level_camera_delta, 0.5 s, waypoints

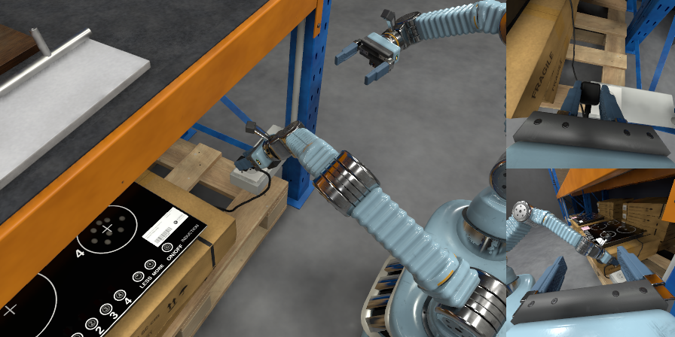R 260 756 1071, -77 14 -63, -63 -3 77, 94. L -25 1009 987, -60 71 37, 52 0 85, 35. Camera 1435, 0 73 69, 100 0 0

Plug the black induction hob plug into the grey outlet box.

R500500500500500500500 L523526549500500500466
